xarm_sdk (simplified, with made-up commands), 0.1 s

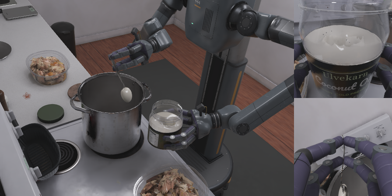R 673 97 362, 98 20 1, 18 -85 -49, 0, tips 23 -6 175, 22 9 175, -22 8 175, -22 -8 176. L 608 335 173, 87 -46 -17, -46 -89 1, 106, tips 22 63 176, 22 -62 177, -22 -64 176, -22 64 176. Camera 1227 972 1006, -50 -61 -61, -80 59 6
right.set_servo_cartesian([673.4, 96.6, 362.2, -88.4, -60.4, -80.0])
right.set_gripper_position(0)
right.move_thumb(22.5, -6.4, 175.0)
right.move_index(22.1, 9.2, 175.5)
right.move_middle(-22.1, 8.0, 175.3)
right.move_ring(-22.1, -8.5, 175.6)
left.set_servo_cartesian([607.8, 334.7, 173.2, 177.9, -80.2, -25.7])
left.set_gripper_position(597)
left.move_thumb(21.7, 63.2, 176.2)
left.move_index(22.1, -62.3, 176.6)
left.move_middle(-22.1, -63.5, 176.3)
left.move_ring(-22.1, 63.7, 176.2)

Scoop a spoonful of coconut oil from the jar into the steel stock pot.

right.set_servo_cartesian([662.4, 127.8, 336.5, -88.2, -71.4, -78.3])
right.move_thumb(23.0, 11.4, 165.2)
right.move_index(22.1, -12.8, 164.1)
right.move_middle(-23.1, -11.9, 165.3)
right.move_ring(-23.1, 8.6, 167.6)
left.set_servo_cartesian([606.7, 334.5, 175.7, 178.2, -80.3, -26.0])
left.set_gripper_position(515)
left.move_thumb(21.8, 35.4, 174.4)
left.move_index(22.1, -18.3, 170.6)
left.move_middle(-22.1, -18.6, 170.3)
left.move_ring(-22.1, 18.7, 170.2)
